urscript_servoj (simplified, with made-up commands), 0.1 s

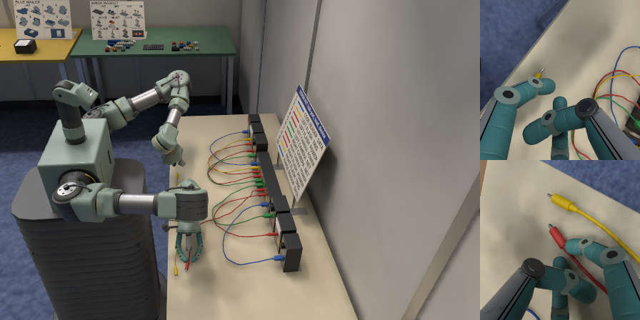R joints 101 19 -126 120 -132 122 148, 378 -241 19, -3 -68 -74, 3 74 -68, 24, tips 0 28 103, 14 8 146, -13 8 147. L joints 110 26 -116 141 -133 126 142, 342 237 93, 15 56 -82, 21 79 58, 24, tips 0 -29 102, 14 -7 146, -13 -8 147. Torso joints 297. Base. Camera 397 -1129 1127, 13 79 -60, 99 -13 4
right: servoj([1.7589, 0.3373, -2.1997, 2.0902, -2.2992, 2.1375, 2.5835])
right: rq_move(213)
right: set_thumb([0.000, 0.028, 0.103])
right: set_index([0.014, 0.008, 0.146])
right: set_middle([-0.013, 0.008, 0.147])
left: servoj([1.9114, 0.4500, -2.0263, 2.4600, -2.3177, 2.1942, 2.4751])
left: rq_move(213)
left: set_thumb([0.000, -0.029, 0.102])
left: set_index([0.014, -0.007, 0.146])
left: set_middle([-0.013, -0.008, 0.147])
set_torso([0.297])
set_base([0.000, 0.000, 0.0000])

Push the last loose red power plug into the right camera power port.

right: servoj([1.7467, 0.3514, -2.1845, 2.0523, -2.2710, 2.1520, 2.5977])
right: set_index([0.013, 0.008, 0.147])
left: rq_move(212)
left: set_thumb([0.000, -0.028, 0.102])
left: set_index([0.013, -0.007, 0.146])
